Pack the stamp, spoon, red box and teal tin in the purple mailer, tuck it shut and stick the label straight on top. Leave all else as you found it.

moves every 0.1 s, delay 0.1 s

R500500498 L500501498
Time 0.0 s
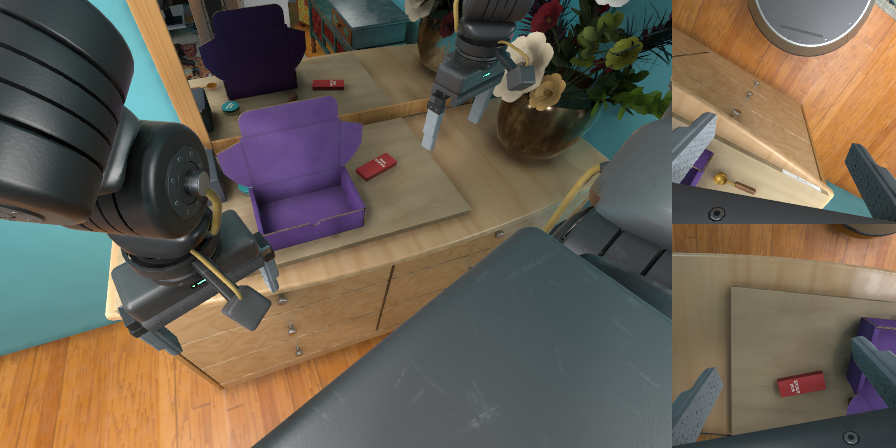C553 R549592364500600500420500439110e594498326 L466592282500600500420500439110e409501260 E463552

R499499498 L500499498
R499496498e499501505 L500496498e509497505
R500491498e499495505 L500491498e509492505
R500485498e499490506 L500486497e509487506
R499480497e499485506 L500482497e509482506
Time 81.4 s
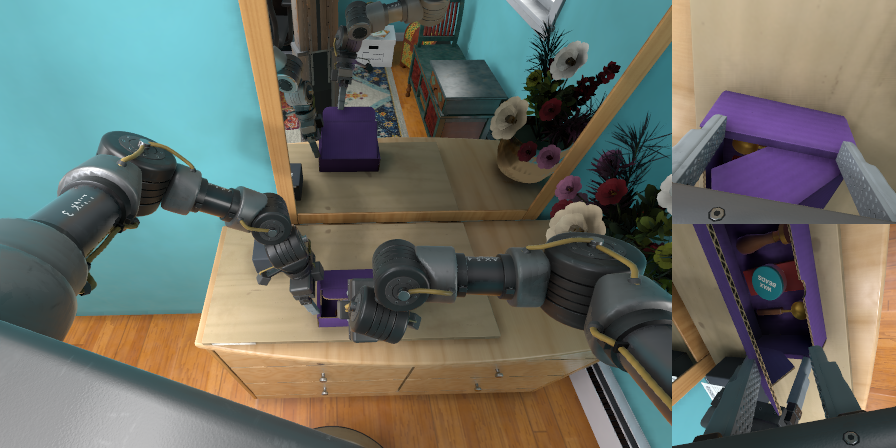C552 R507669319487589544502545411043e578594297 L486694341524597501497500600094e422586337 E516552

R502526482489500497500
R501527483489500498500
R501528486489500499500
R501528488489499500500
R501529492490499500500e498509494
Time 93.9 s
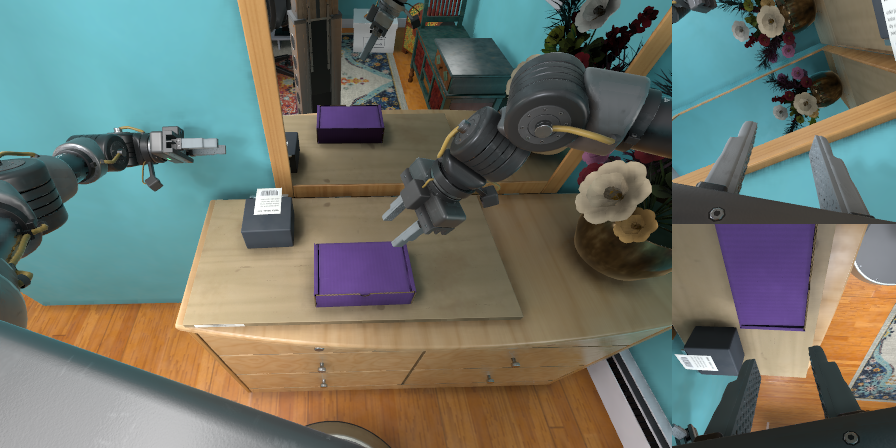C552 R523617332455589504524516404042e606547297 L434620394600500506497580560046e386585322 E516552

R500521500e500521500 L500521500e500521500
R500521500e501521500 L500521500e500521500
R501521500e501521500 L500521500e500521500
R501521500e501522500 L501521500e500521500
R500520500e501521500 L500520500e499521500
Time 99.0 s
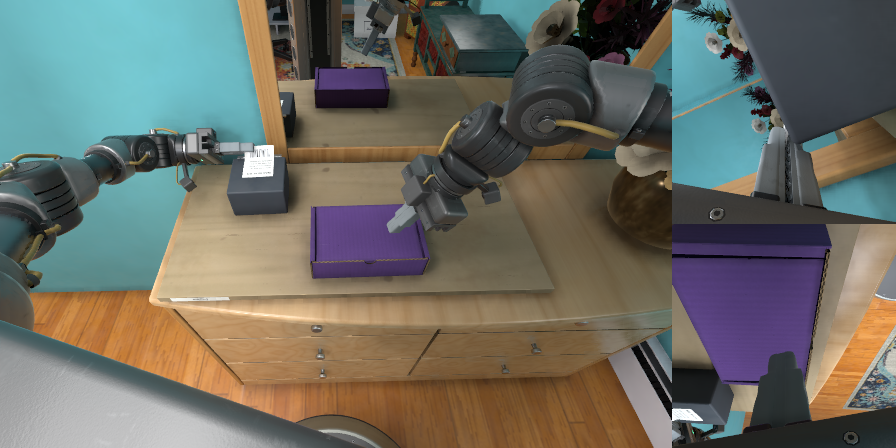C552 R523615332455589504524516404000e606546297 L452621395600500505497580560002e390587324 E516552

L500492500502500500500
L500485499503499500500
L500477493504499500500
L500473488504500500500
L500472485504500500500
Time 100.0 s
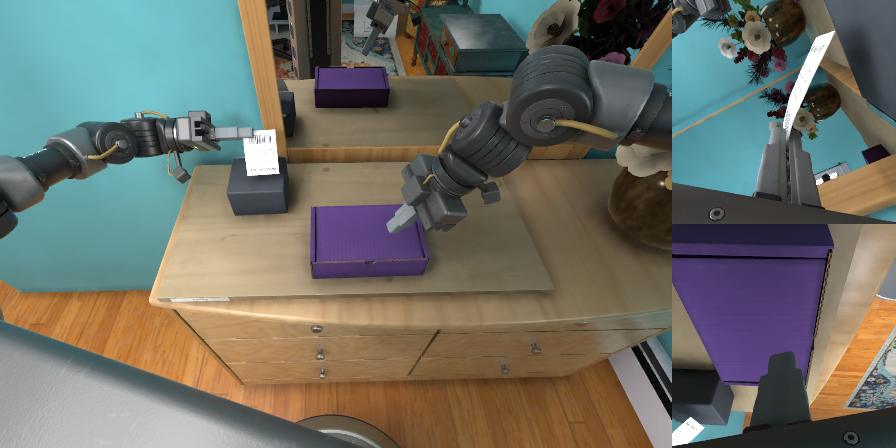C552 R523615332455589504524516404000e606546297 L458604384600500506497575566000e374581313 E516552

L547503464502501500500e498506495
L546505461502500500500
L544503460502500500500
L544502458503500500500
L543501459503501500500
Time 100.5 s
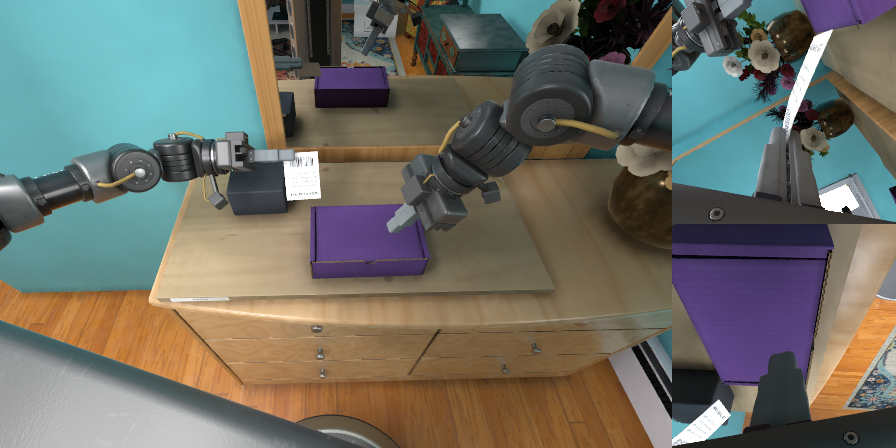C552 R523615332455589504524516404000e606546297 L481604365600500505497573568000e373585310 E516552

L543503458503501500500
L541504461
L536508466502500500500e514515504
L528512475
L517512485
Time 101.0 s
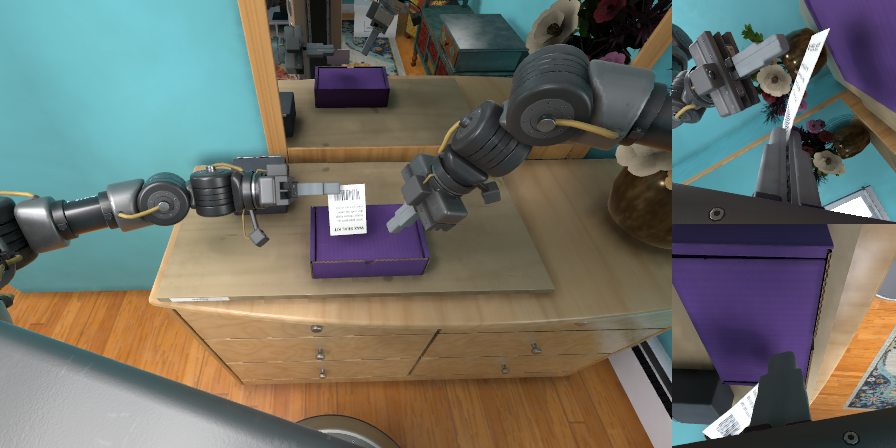C552 R523615332455589504524516404000e606546297 L502606346600500505497570571000e378593310 E516552

L508507494
L502502498
hold
hold
hold
L500506502500502501500
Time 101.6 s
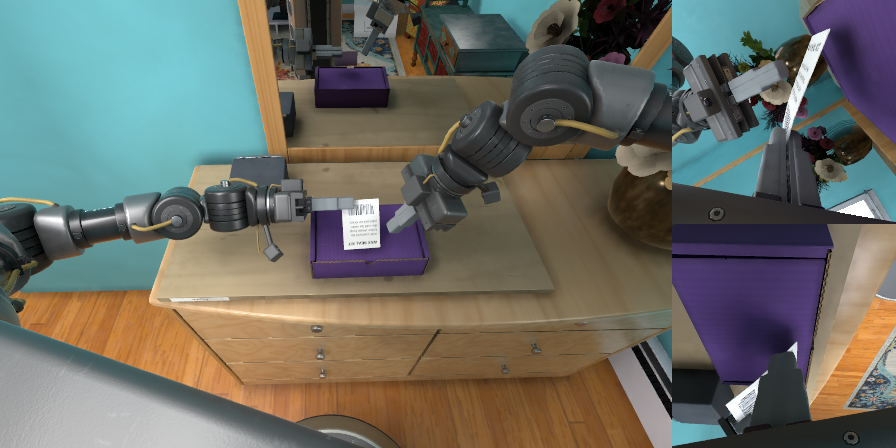C552 R523615332455589504524516404000e606546297 L506609342600500505497569572000e380596311 E516552

L500512504500503502500
L500515507500502502500
R498501500 L500514509
R487507500 L500513509
R476514500 L500514509
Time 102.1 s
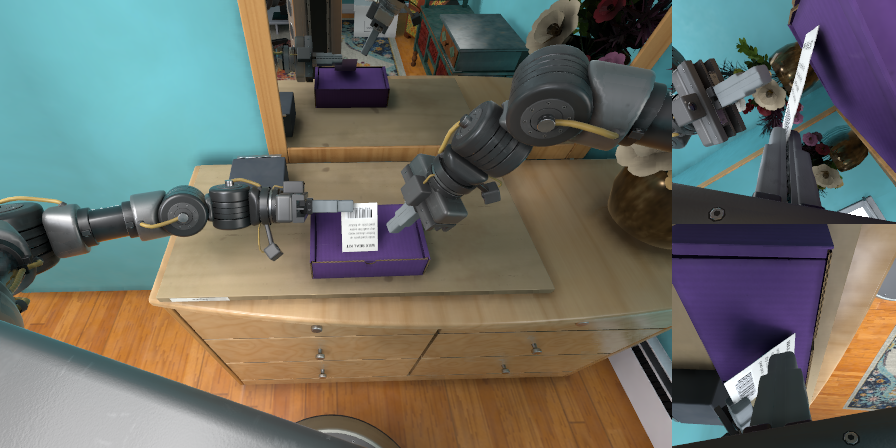C552 R523615332455589504524516404000e606546297 L506614344600502502498569572000e382596312 E516552

R469520501 L499514508
R470523502501500501500 L499513507
R477522502
R485518502 L500503501
R492512502500500500500
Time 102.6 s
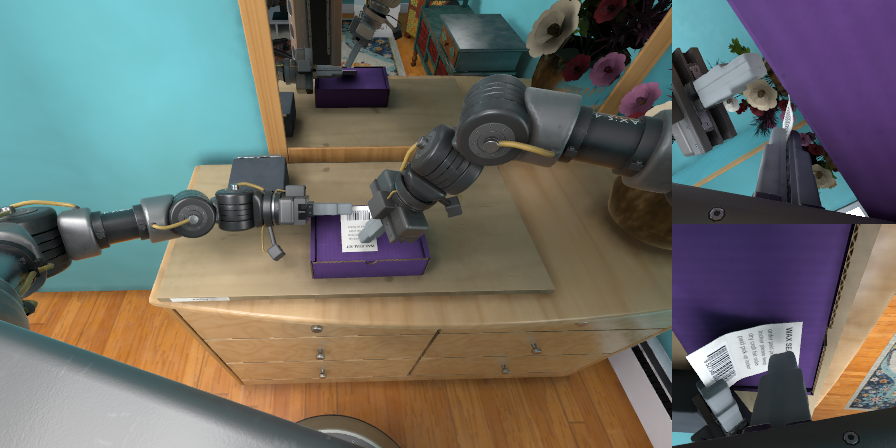C552 R510625333454589504524517404000e596554302 L506620348600502502498569572000e385599312 E516552

R497509501 L500500500
R499505500
hold
hold
L501500501500500500513
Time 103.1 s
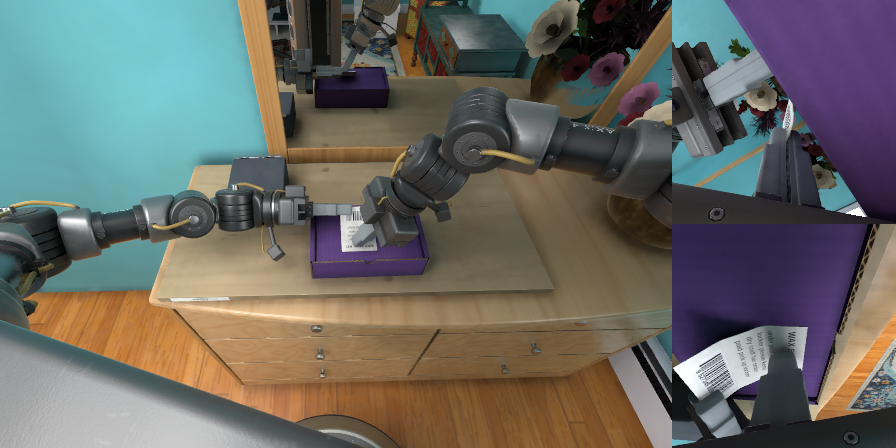C552 R508628334454589504524517404000e593556303 L506620348600502502497569572000e385599312 E516552

hold
hold
hold
L498500500
L492499500
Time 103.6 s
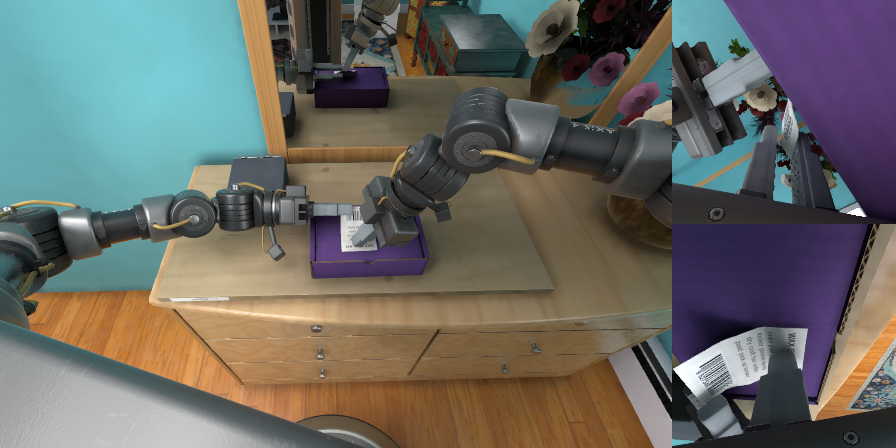C552 R508628334454589504524517404000e593556303 L506620348600502502497569572013e385599312 E516552

L486498499
L478494498
R499503500 L472490496
R499498501 L469484492
R499493505 L471480488
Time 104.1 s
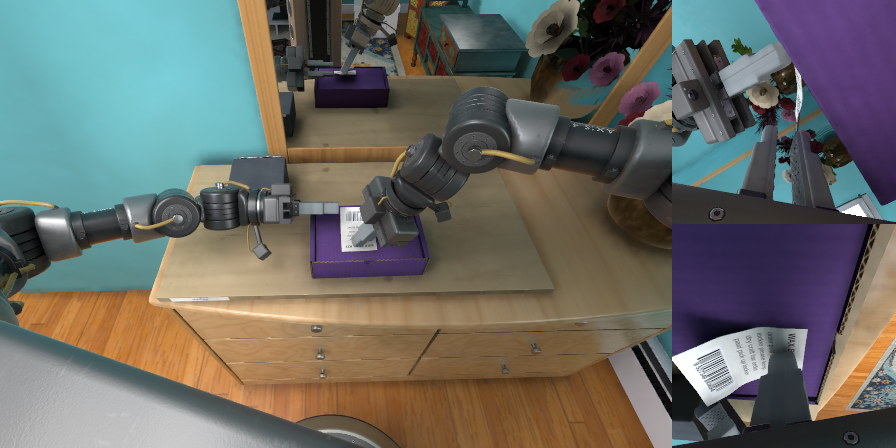C552 R508628334454589504524517404000e593556303 L498618347600502502497569572013e378595309 E516552

R499492514 L474477487
R499496521499500500500 L479478488
R500505518 L487486492
R500511511 L495494497
R500511503
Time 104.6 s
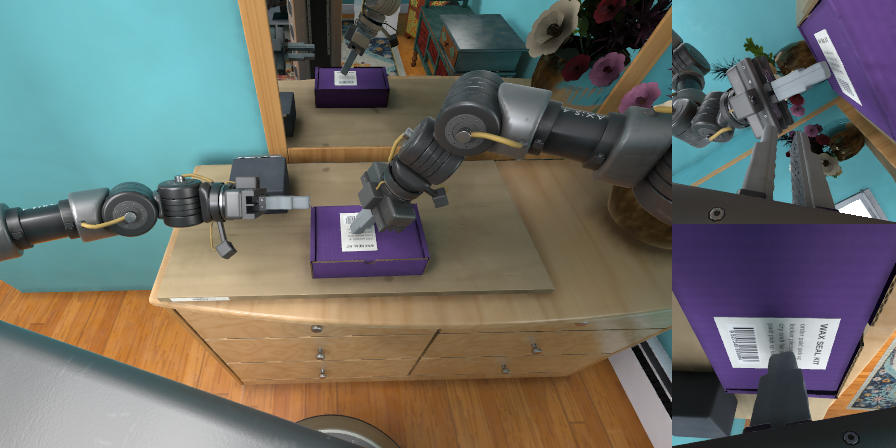C552 R508626340455589503524516404000e589554304 L486608342600502502497569572013e367586303 E516552

R501505501500500500500
R501499503
R501494506e497490502
R500493515
R500495521499500500500
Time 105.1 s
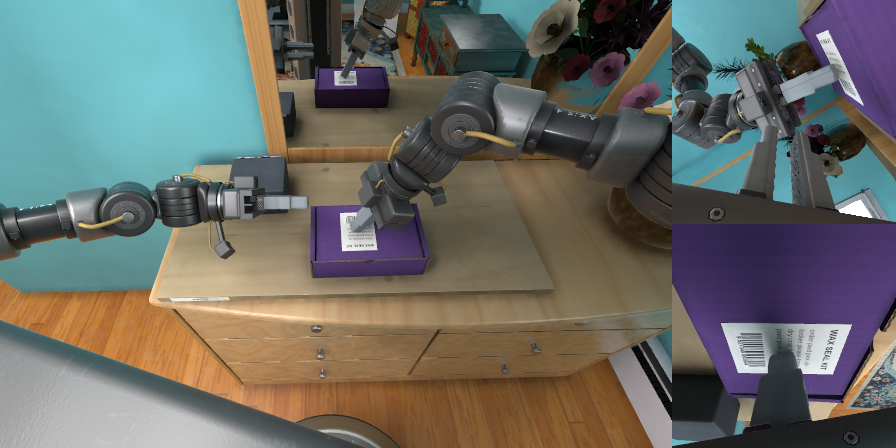C552 R508627342454589502524515404000e588554304 L486609341600502502497569572013e367586302 E516552

R499504518
R500510511 L500500500
R500511503
hold
hold
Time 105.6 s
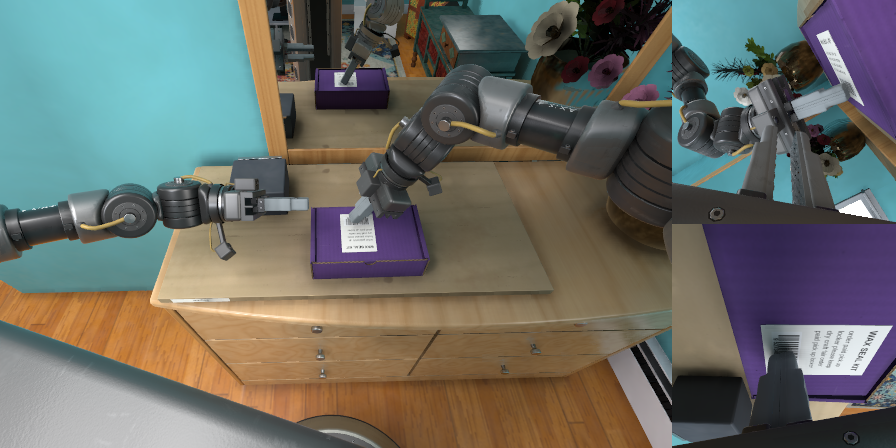C552 R507628348454589501525514404000e583554306 L486609342600502502497569572013e367586303 E516552

hold
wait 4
L500501502
hold
hold
hold
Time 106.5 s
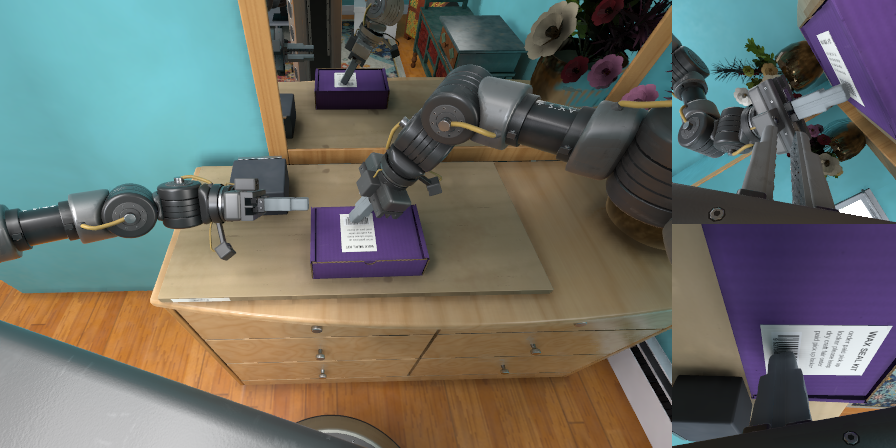C552 R507628349454589501525514404000e583554306 L486609342600502502497569572013e367586303 E516552

R503494501500500499540 L496493502500500500537
R507481500500500499540 L491486501
R516466498501500500540 L487481500
R524460495501500500540 L488482498
R531459494500500500529 L493487499
R534464495
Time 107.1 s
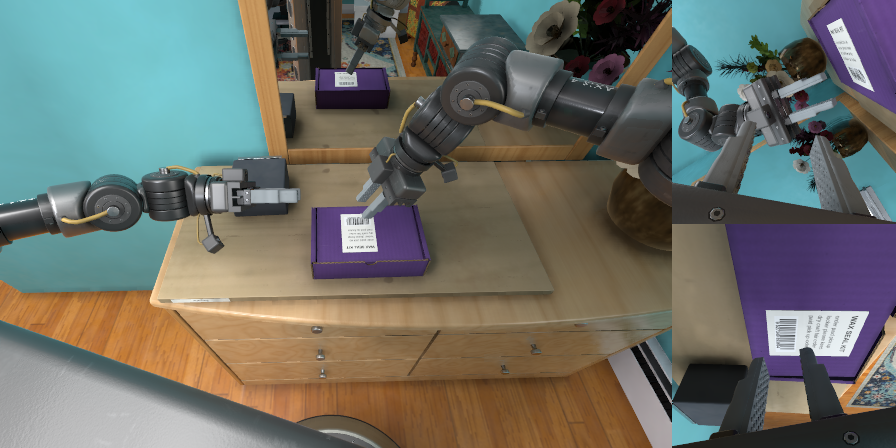C552 R513617348455589502525515404035e589547304 L482603342600502502497569572050e364582300 E516552

R534470496
R529476496
R518486496 L500500499
R507494498
hold
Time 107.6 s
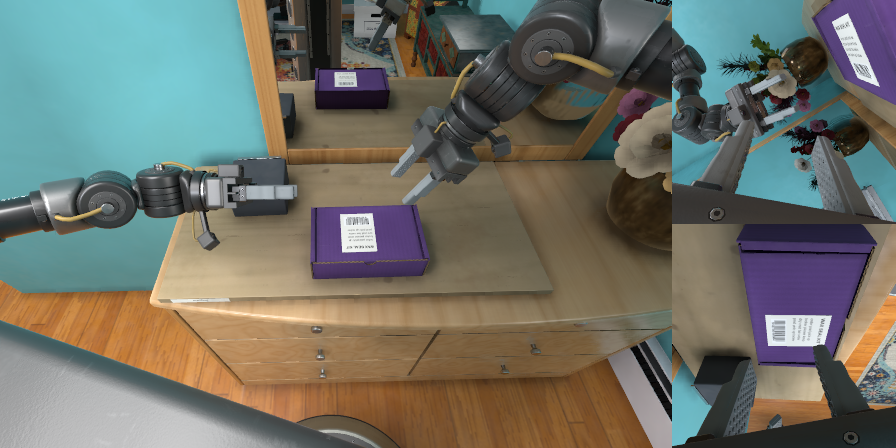C552 R527603346455589502524514404050e601538299 L481602342600502502497569572050e363581300 E516552

hold
hold
hold
hold
R500500499 L500500499
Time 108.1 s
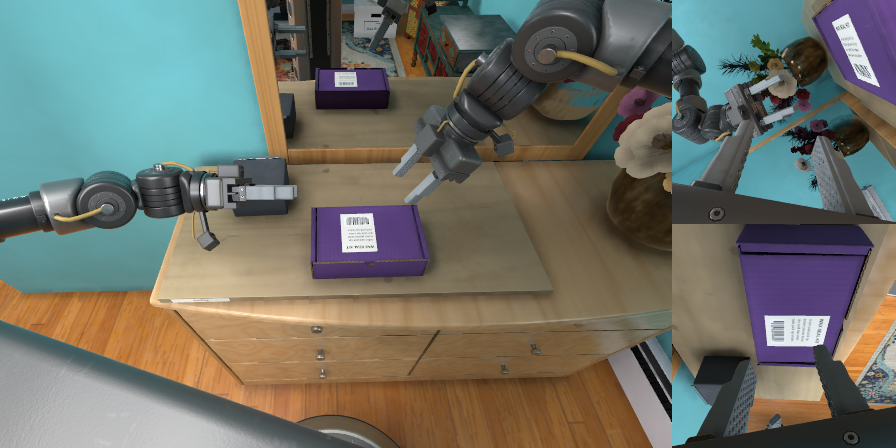C552 R527603345455589501525514404050e601538299 L481602342600502502497569572050e363581300 E516552

hold
L500499499
hold
hold
hold
hold
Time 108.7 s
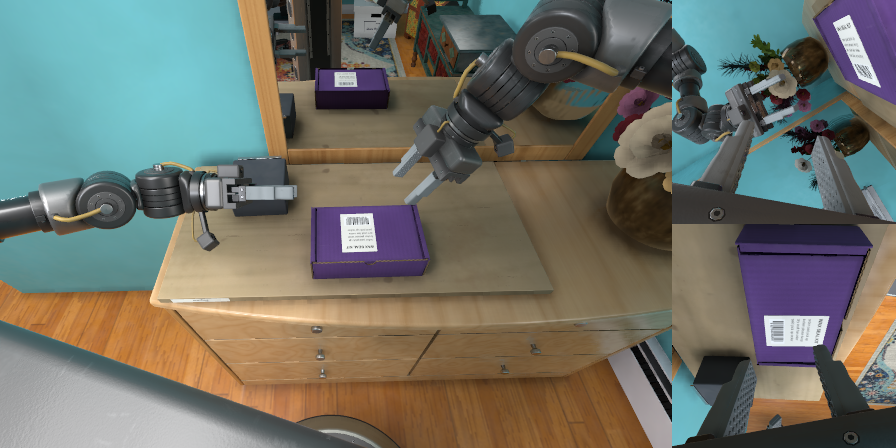C552 R527603345455589501525514404050e601538299 L481602341600502502497569572050e363581300 E516552

hold
hold
hold
hold
hold
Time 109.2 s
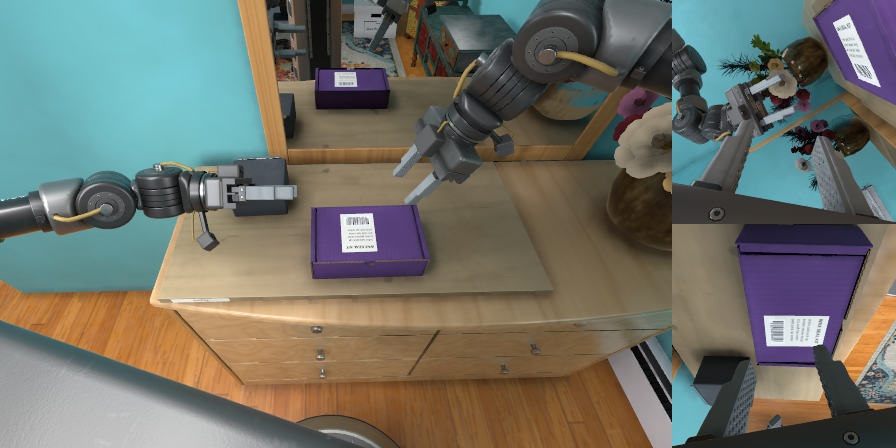C552 R527603345455589501525514404050e601538299 L481602341600502502497569572050e363581300 E516552

done
